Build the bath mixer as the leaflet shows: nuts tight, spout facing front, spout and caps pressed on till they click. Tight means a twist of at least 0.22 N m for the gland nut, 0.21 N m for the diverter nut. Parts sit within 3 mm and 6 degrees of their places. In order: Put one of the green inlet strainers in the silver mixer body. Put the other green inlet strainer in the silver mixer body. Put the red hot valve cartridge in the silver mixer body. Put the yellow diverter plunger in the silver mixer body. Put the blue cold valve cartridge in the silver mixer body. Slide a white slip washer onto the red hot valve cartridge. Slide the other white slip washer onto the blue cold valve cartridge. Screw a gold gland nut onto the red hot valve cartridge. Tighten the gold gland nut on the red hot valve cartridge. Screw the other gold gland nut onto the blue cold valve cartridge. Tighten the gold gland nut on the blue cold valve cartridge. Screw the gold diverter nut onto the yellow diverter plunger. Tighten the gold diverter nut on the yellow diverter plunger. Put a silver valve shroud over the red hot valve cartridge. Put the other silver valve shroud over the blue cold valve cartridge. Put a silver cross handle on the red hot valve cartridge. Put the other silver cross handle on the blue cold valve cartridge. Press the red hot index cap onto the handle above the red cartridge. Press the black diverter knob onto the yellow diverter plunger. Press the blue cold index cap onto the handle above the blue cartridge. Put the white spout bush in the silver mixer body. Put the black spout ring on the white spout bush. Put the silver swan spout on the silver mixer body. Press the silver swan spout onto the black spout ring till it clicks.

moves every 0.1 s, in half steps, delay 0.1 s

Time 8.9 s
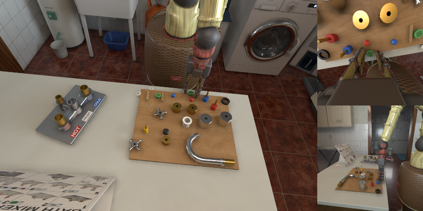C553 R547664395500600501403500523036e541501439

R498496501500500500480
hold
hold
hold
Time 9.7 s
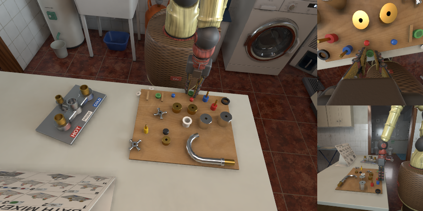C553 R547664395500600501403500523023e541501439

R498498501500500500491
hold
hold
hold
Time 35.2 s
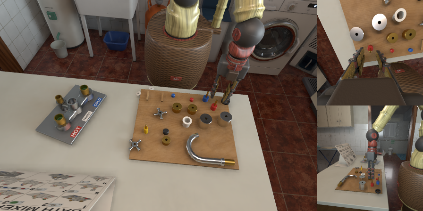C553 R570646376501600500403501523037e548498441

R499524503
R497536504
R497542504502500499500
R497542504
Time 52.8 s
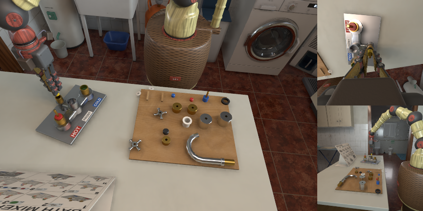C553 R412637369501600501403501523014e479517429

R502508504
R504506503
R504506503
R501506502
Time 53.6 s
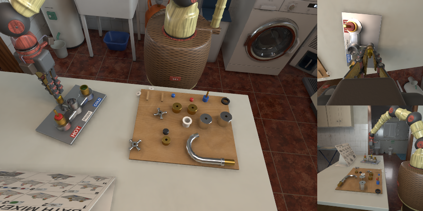C553 R412642369502600501403501523014e478519428

R504514503
R504516503
R501494502
R504490503
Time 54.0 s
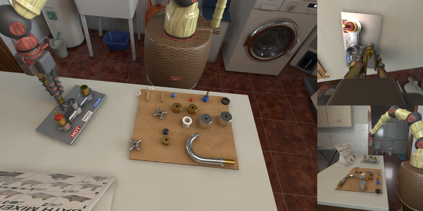C553 R412643369502600500403501523014e477520428

hold
hold
hold
hold
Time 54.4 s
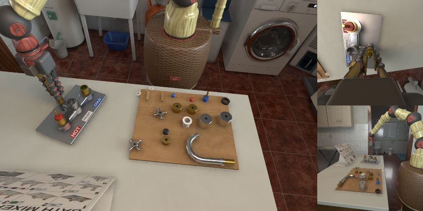C553 R412643369502600501403501523014e478519428

hold
R504496503
R504500503
R504504503
R504510503
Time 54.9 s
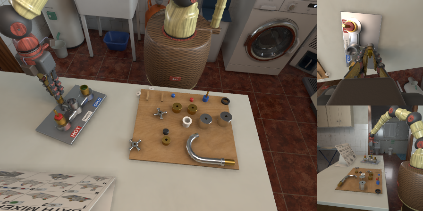C553 R412643369501600500403501523014e478519428

R504514503
R504518503
R504520503
R504520503
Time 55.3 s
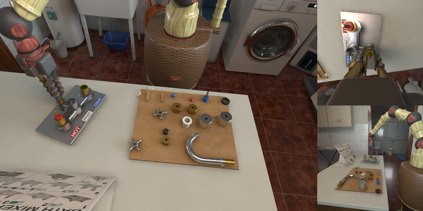C553 R412644369501600500403501523014e477520428

R505520504
R505520504
R505520504
R501496502500500500500
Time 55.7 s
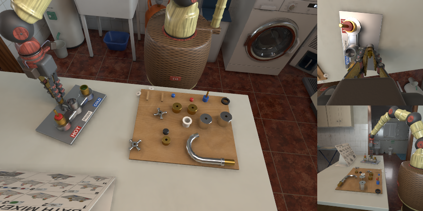C553 R412646369501600500403501523014e476521427

R504496503
hold
hold
hold
hold
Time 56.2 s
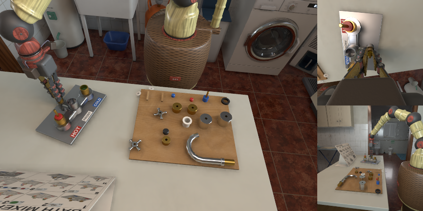C553 R412646368501600500403501523014e477521427

R504496503500500500511
hold
R504496503501500497500
hold
R504498503500500500500
R502498504
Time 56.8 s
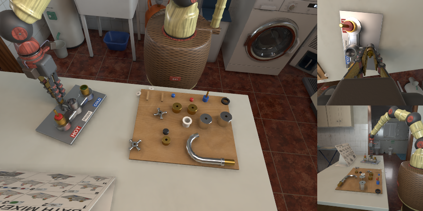C553 R412646368502600501403502523021e476521427

hold
hold
R502484504
R505468502
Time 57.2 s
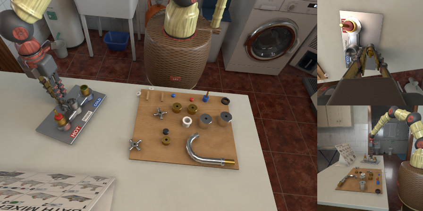C553 R412646369502600501403502523025e477521427

R517446502
R537438505500500500510
R567450509
R593472511
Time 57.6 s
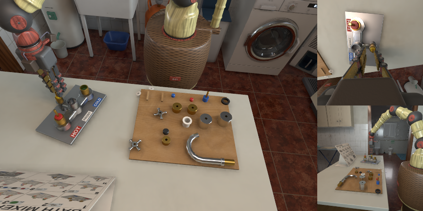C553 R416637369502600501403502523026e481515430

R612490514
R622500515
R627504515
R627502515
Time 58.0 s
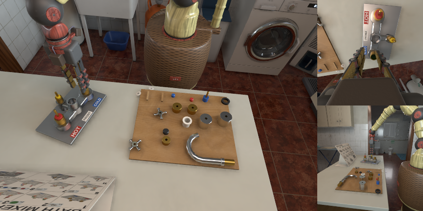C553 R438635372501600501403501523036e495506436

R628502516
R625502516
R627504515
R627502515499500498500
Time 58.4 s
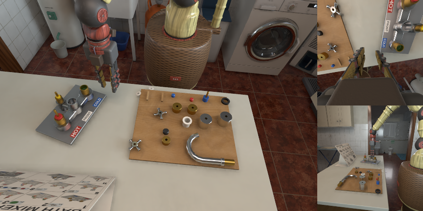C553 R466636375501600501403501523035e509499441

R628502516
R628502516
R627504515
R627504515
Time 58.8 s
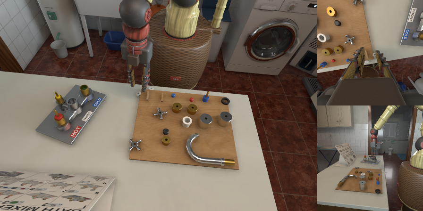C553 R493637379500600500403500523035e522495448

R627504515501500497500
R627502515
R626502513
R626504513
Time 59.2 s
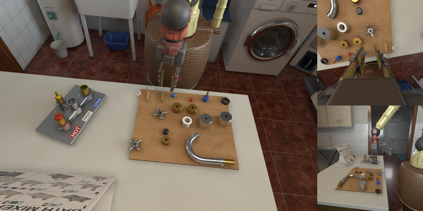C553 R520639382500600501403500523035e531494453

R624504514
R619502512499500498500
R605502513
R588504511
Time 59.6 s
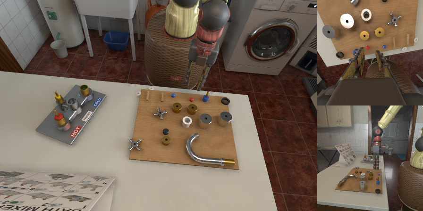C553 R547640385499600500403499523035e538493455

R566512507
R544520505
R522522502
R507516501
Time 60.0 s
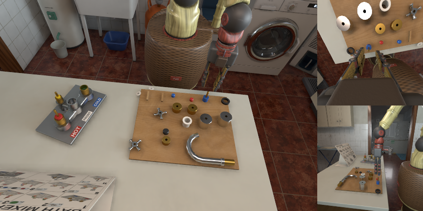C553 R562643387499600500403499523035e543495452

R500508500
hold
hold
hold
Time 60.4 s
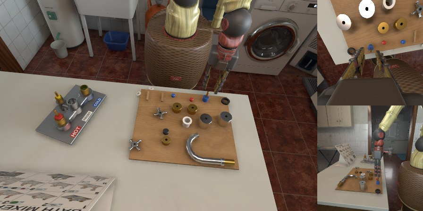C553 R563646387500600500403500523035e544496450

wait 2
R495498503
hold
R496496502
hold
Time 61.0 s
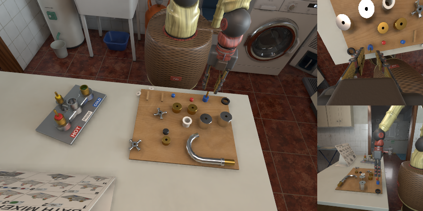C553 R563646387500600500403500523035e544496450

hold
R496510502
R497526504
R497540504
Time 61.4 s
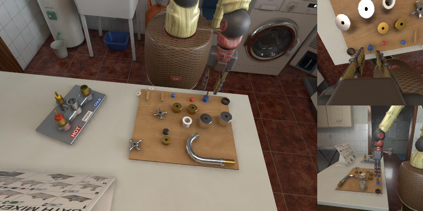C553 R563648387500600500403500523035e544496449

R497546504
R497542504
R497536504
R499526503
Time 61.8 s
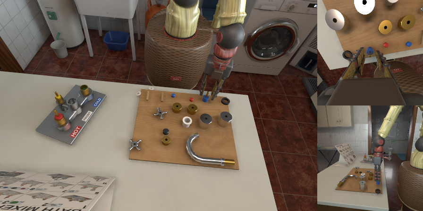C553 R563656387500600501403500523035e546500442

R499518503
R498508501
hold
hold
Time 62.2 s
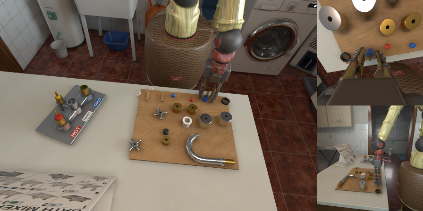C553 R563661387500600500403500523035e547503438

R499496503500500500476
hold
hold
hold
hold
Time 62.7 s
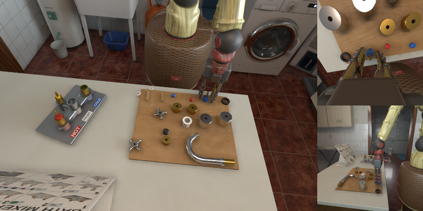C553 R563661387500600500403500523034e547503438

hold
hold
hold
hold
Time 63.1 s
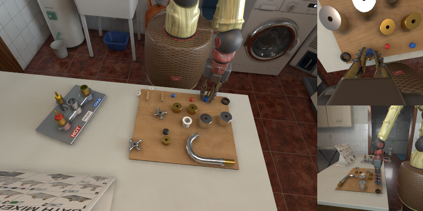C553 R563661387500600500403500523023e547503438

hold
hold
hold
R496482502
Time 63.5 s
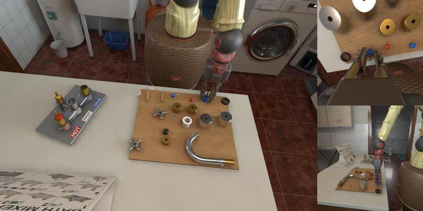C553 R563661387500600500403500523023e547503438

R489468501
R470458500
R448456501
R417464498
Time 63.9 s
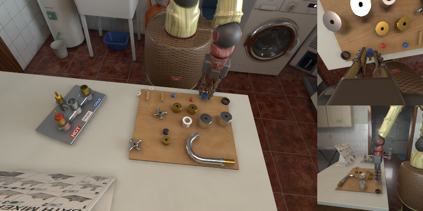C553 R559655387501600500403501523023e545500443

R392474498
R377480497
R373480497501500502500
R371478498
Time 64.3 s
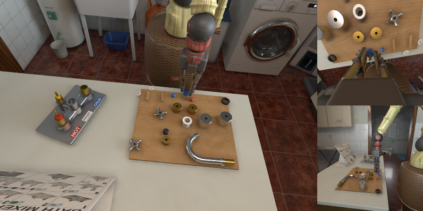C553 R536649386502600500403502523023e536497447

R371478498
R372478500
R371478498
R371480498
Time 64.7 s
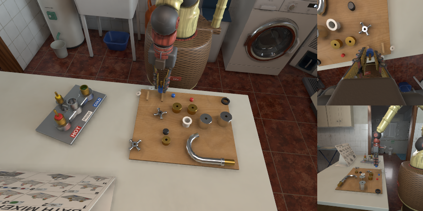C553 R508645385502600500403502523023e527496449

R372480495
R373480497
R373478497
R373478497
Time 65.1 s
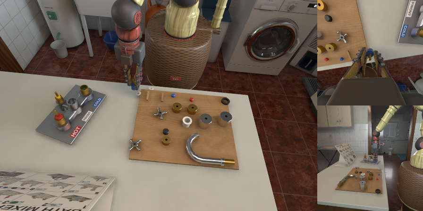C553 R484642384502600501403502523023e517497447

R374480499
R375480498
R382480497
R395482496
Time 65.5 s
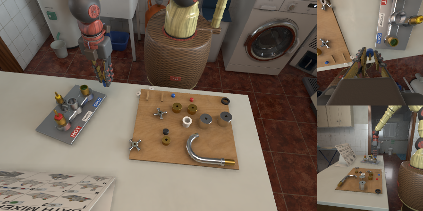C553 R453637383502600501403502523023e505500443

R412484498
R434490500
R452496499
R475506500
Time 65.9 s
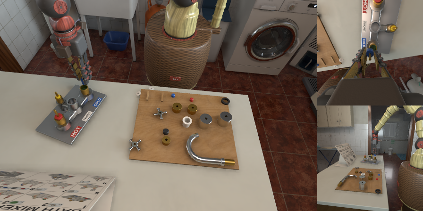C553 R437635382502600501403501523023e496503441

R491512500
R501508502
hold
hold
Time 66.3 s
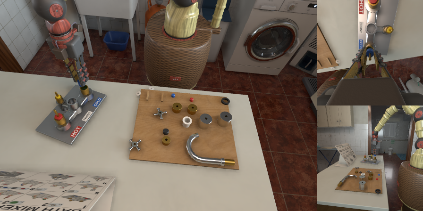C553 R433637382501600501403501523023e493505439

hold
hold
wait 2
R505496502
hold
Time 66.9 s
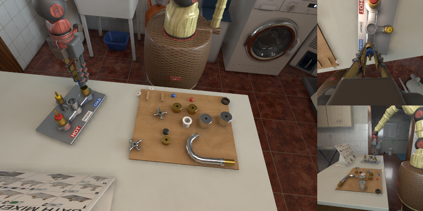C553 R433637382501600501403501523023e493505439

hold
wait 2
R501500502
R501506502
R502508504502500499500
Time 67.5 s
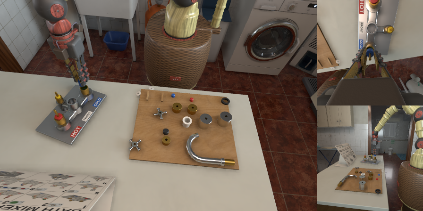C553 R433637381501600501403501523023e493505439

R503508501
R503508501
R503508501
R501506502
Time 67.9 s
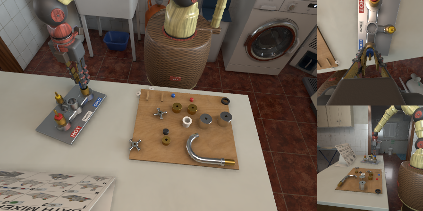C553 R433640381502600502403501523023e492507438

R501506502
R502506504
R504506503
R503506501
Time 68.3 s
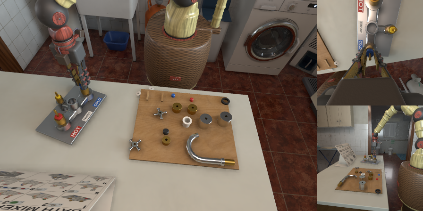C553 R433642381501600502403501523023e491508437

R503506501
R501506502
R502508504
R502508504
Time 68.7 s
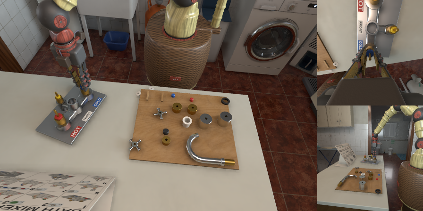C553 R433644381501600502403501523023e490509436

R503506501
R503510501
R501496502
hold
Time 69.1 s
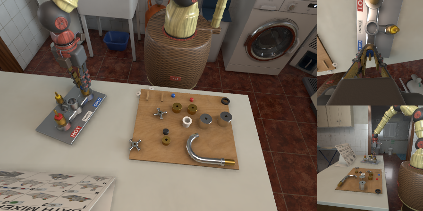C553 R433645381501600502403501523023e490509436

R503498501
hold
hold
hold
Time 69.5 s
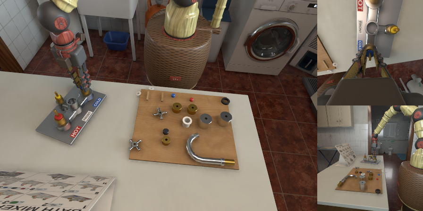C553 R433645381501600502403501523023e490509436

R501498502500500500511
hold
hold
R504498503
hold
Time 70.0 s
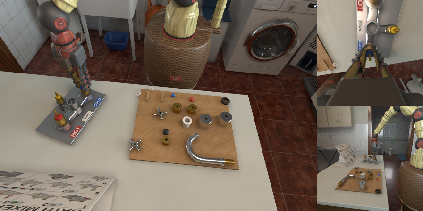C553 R433645381501600502403501523028e490509436

hold
R501494502
hold
hold
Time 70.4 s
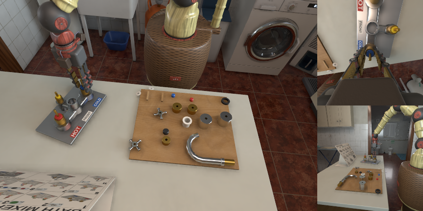C553 R433645381501600502403501523034e490509436

hold
R503482501
R504466503
R512446505
R524436507500502500497
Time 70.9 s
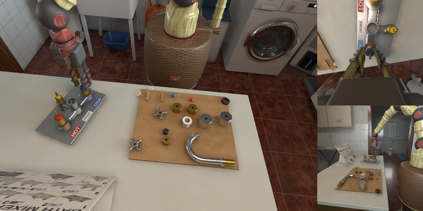C553 R433642381501600502403501523034e491508437

R537450509500508500500
R549476514500520500500
R549496514500548500500
R545506512500574500500
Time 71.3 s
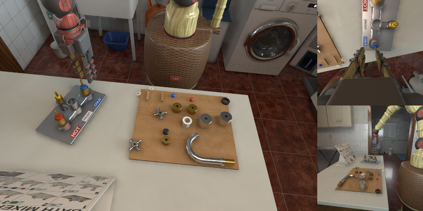C553 R441633383501600501405500530034e499502443

R556520515500584500500
R573530521500584500500
R587536525500586500500
R594536526500588500500
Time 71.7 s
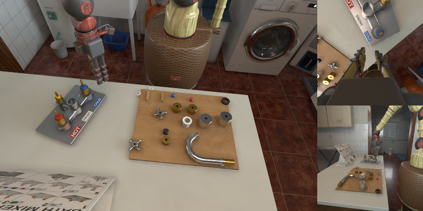C553 R453638387501600501438500578031e505500445

R594538526500590500500
R590536526500590500500
R579532523500586500500
R568528520500576500500
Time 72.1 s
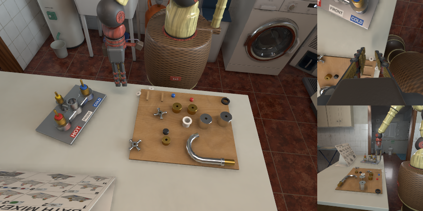C553 R473646392500600500500500600031e512498447

R549530514500550500500
R534532511499522498500
R516528505499508498500
R506520503
